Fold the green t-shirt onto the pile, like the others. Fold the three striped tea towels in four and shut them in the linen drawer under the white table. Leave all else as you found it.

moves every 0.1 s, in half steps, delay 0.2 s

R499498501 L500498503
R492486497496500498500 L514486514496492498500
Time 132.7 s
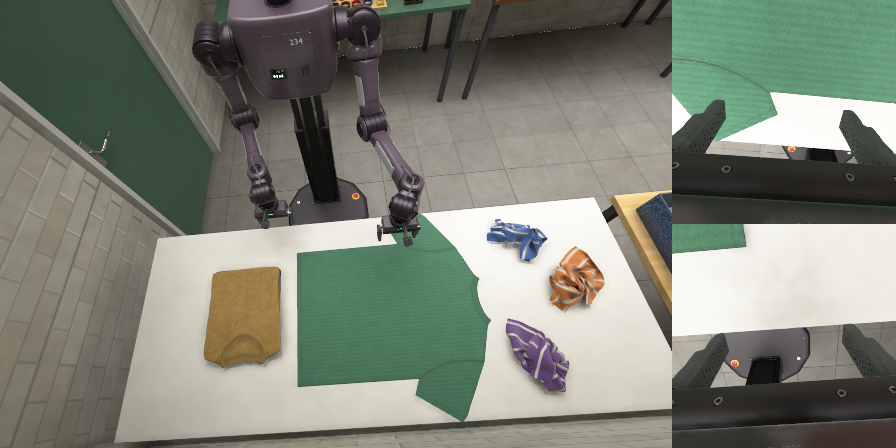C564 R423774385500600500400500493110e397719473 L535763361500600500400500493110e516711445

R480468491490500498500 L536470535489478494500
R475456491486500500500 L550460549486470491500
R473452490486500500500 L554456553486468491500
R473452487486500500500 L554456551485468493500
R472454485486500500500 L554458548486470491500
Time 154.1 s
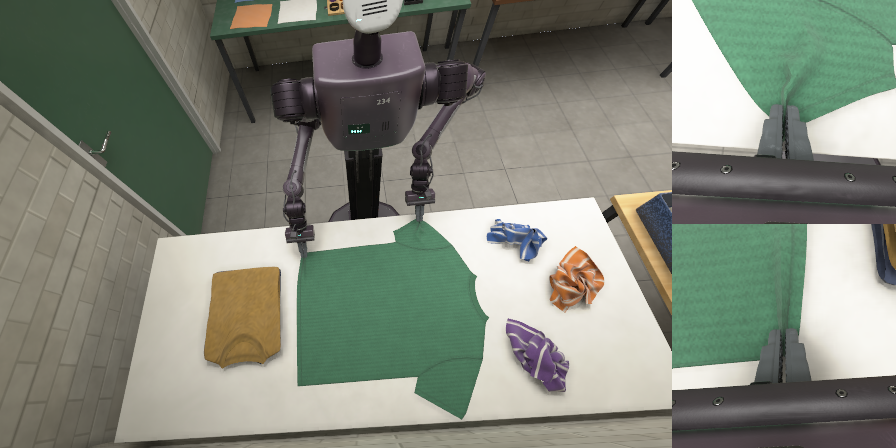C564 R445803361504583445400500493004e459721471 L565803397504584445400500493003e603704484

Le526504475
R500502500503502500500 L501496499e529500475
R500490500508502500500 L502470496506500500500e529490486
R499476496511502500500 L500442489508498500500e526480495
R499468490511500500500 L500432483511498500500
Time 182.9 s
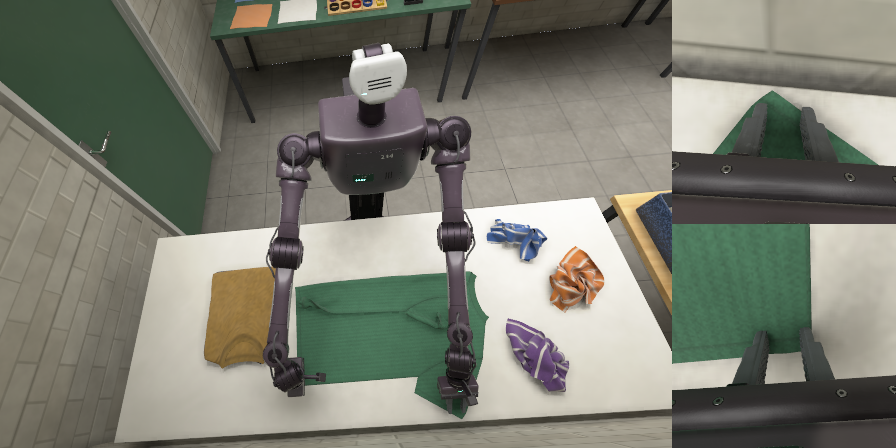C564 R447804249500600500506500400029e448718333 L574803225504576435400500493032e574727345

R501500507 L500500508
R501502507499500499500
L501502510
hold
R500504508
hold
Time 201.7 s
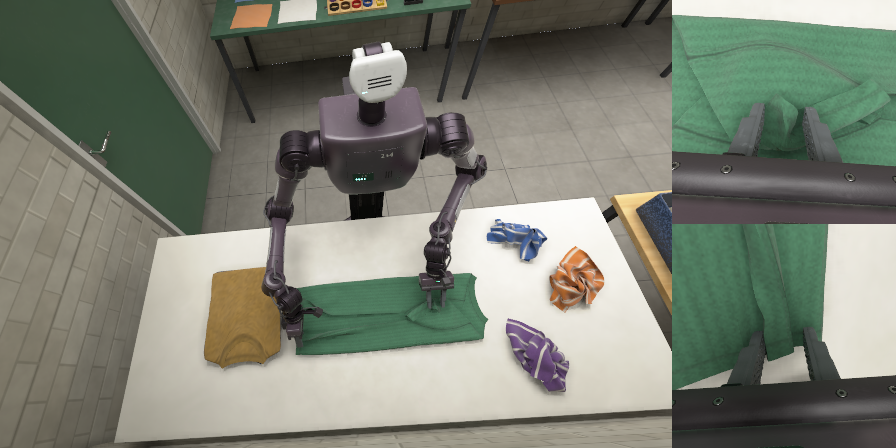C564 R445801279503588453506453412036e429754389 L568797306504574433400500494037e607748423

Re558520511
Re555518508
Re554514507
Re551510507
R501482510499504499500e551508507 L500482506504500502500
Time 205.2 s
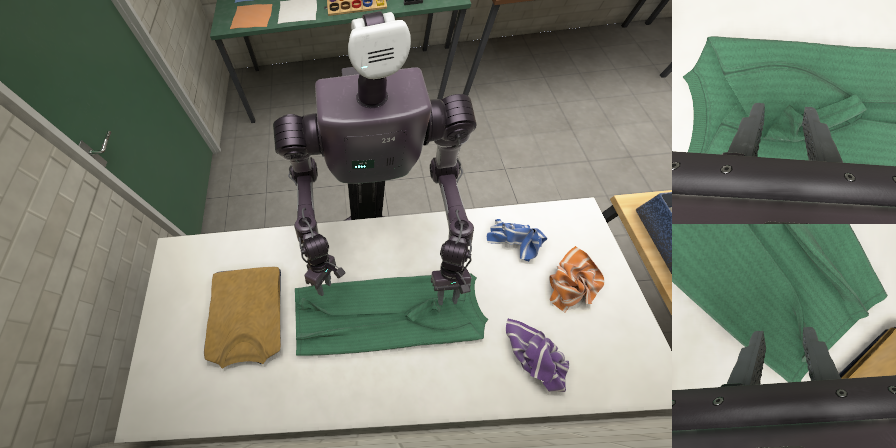C564 R470773318502594466448472419036e452739423 L573775305503588453400500493037e582742418

R500498503e484474498 L500498503e511474500
Re490482498 Le507482499
hold
hold
hold
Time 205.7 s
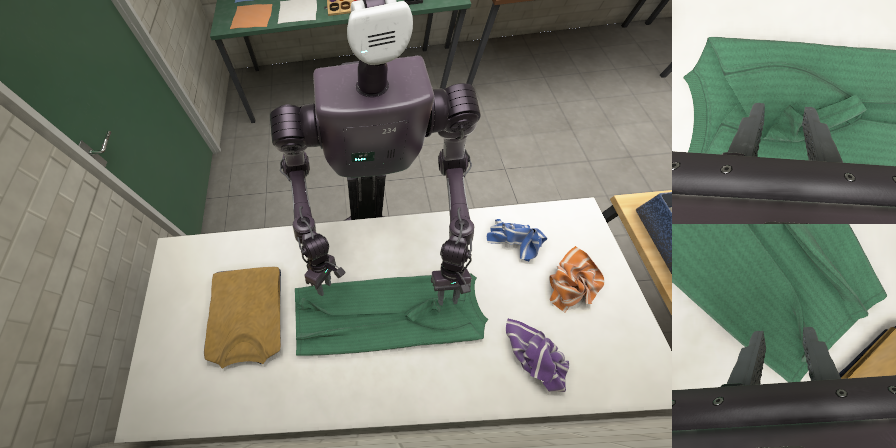C564 R470773318502594466448472419036e446731423 L573775305503588453400500493037e586733419

hold
hold
B500503500
B500512500
L501498501 B500523500
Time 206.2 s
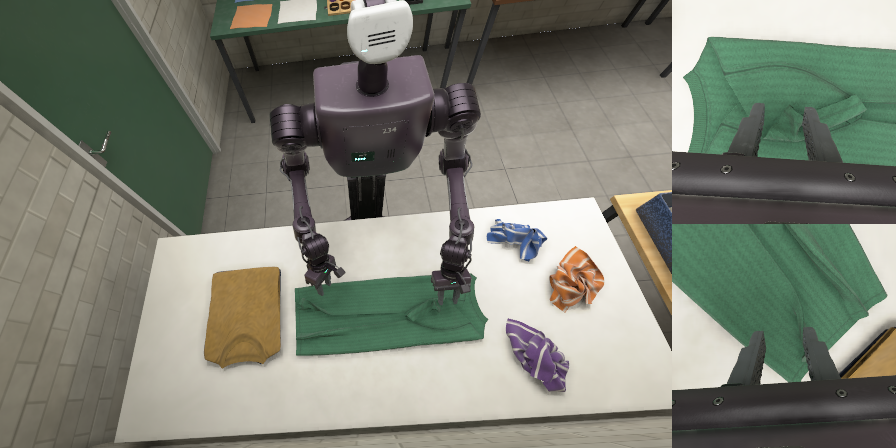C564 R470773318502594466448472419036e447731423 L573775305503588453400500493037e586733419

B500534500
B500543500
B500550499
B500555499
B500557500
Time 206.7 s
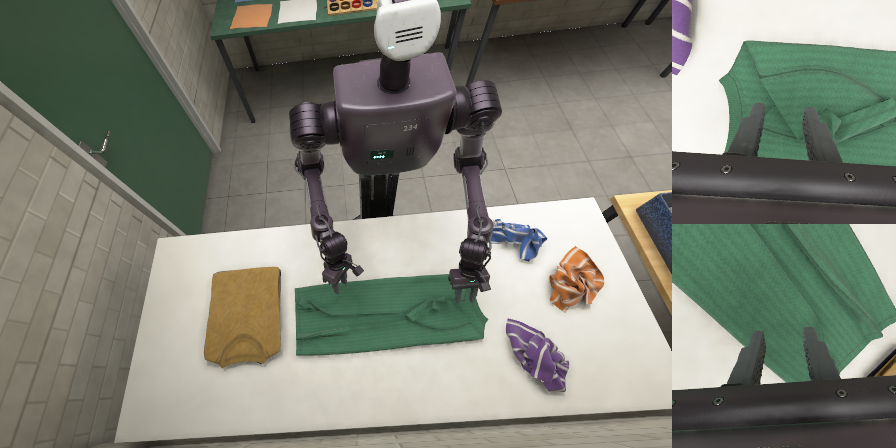C564 R484773319503594466448472419036e461731424 L587775306503588453400500493037e601733420

B500557500
B500555499
B500550499
B500543500
B500534500
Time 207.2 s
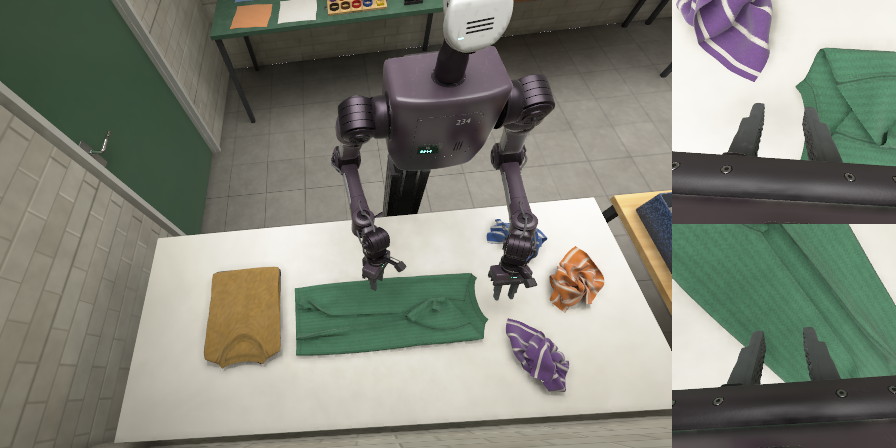C564 R518773322502594466448472419036e493731427 L622775308502588453400499494037e632733422

B500524500
B500513500
hold
hold
hold
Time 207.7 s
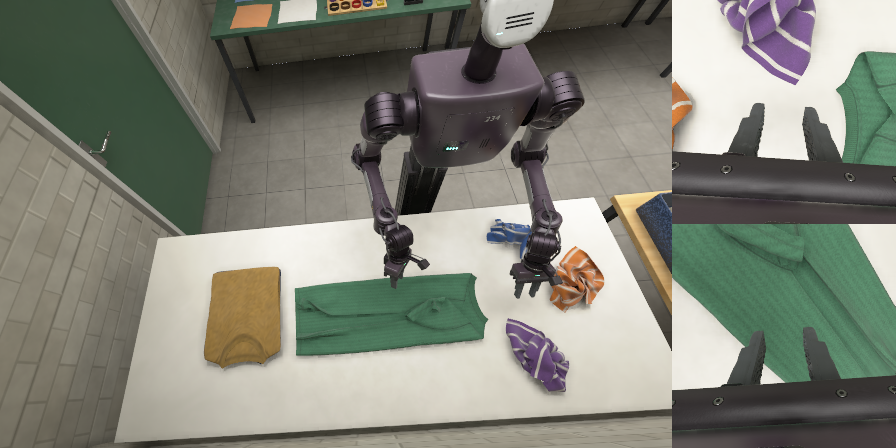C564 R533773323502594466448472419036e510731428 L636775309502588453400499494037e649733423

hold
hold
hold
hold
hold
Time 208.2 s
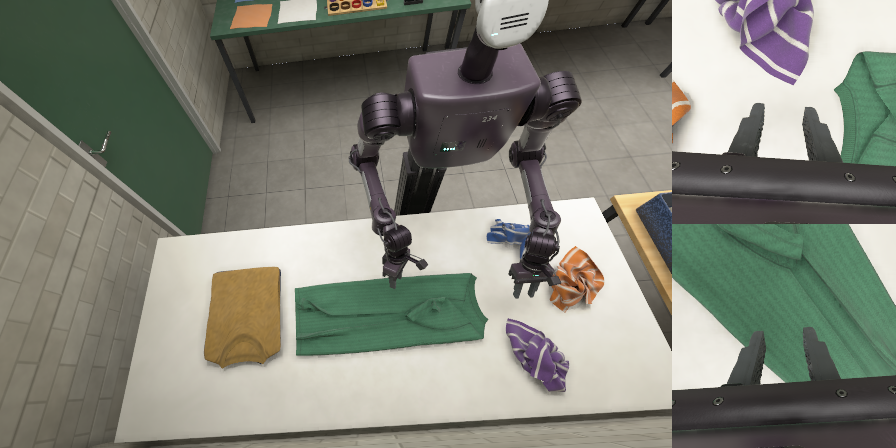C564 R532773323502594466448472419036e509731428 L635775309503588453400500494037e649733423

hold
R537504509502514496500 L483502486503500500500
R575510514502526490500 L469504471
R583512517503530489500 L465504464506500500500
R584512519503530489500 L464504465506500500500
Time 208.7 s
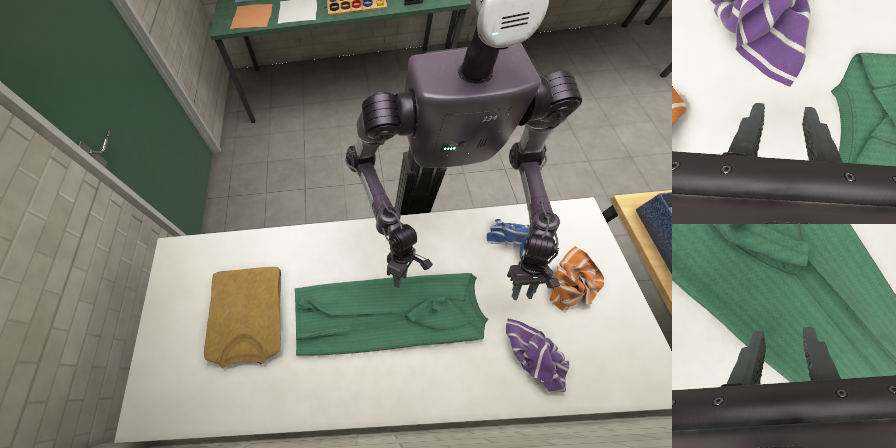C564 R538773324502594467441474423036e506731426 L633776307502589454400499494037e649733421

R586512520504530490500 L463504467506500500500
R586512520503530489500 L464504468506500500500
R586510520503530489500 L465504467
R586510520503530489500 L465504467503500500500
R587510519505530487500 L465504467506500500500
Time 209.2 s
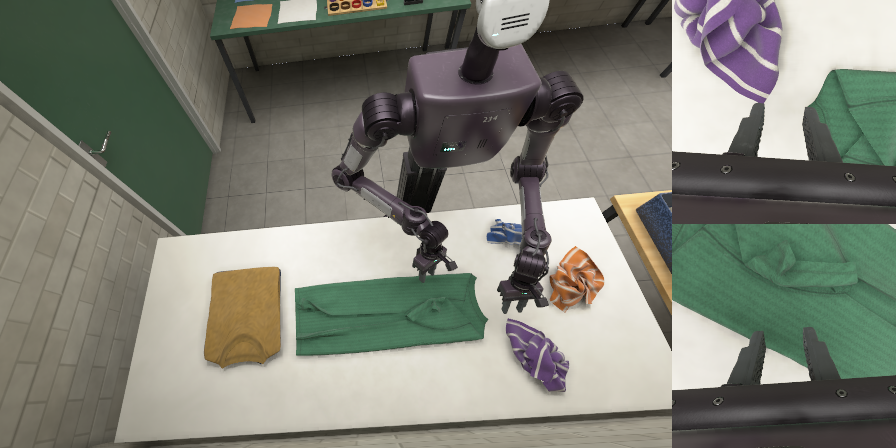C564 R561777328502595469419483444036e494731408 L623777296503591459400500494037e646734407

R587512519505528487500 L463504467506500500497
R586510520503528489500 L463504467506500500497
R584510519503530489500 L465504467504500502497
R586510520503530489500 L465504467504500502500
R582514519503528489500 L465508470506500500500
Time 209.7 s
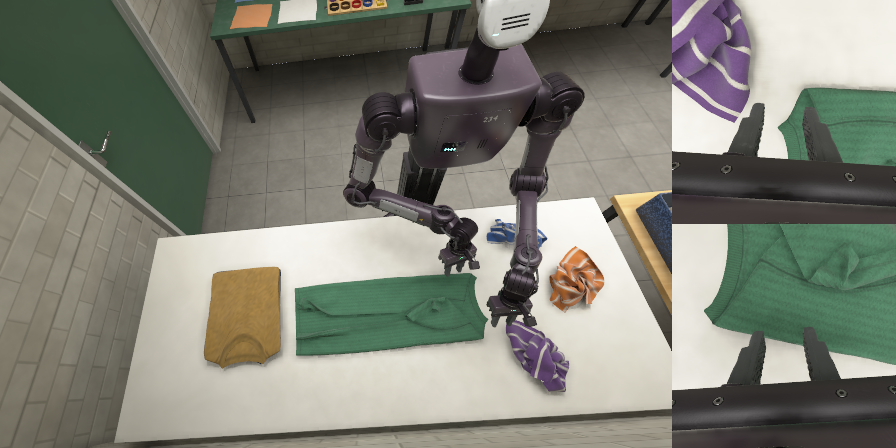C564 R585781333503596471405494469036e503733393 L613779286503593464400500494037e642733393

R561532511502522493500 L469532480
R535550505500514497500 L473558492503500500500
R524558502500510500500 L475570497504500502500
R521554502500510500500 L477564497503500500500
R513532502 L487538498
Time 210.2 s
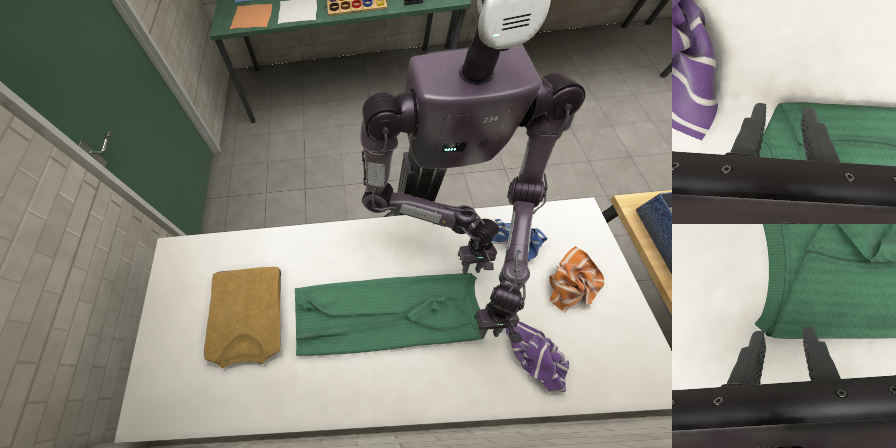C564 R602789335503596472401500489036e518734387 L605787280502595468400500493034e636730383

R503510503 L496510501500500500500
hold
hold
hold
hold
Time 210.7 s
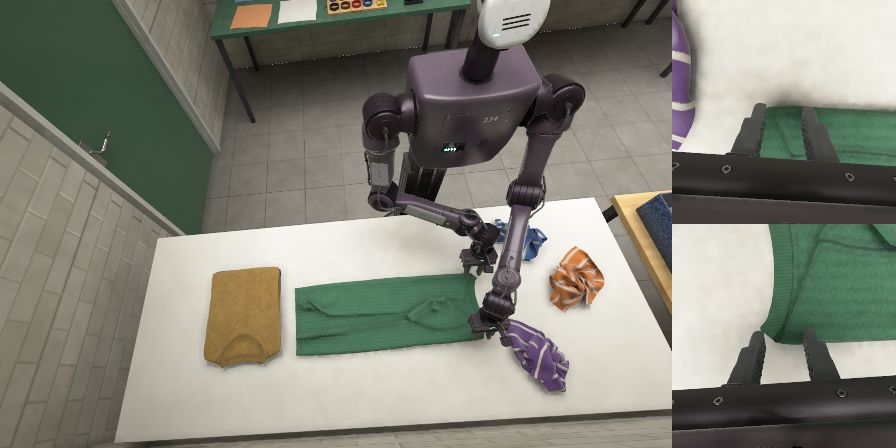C564 R605796335502596472400500493036e523734388 L602796279502595469400500493034e634728380

R500500500
R499500499
hold
hold
hold
R494510500 L494512503
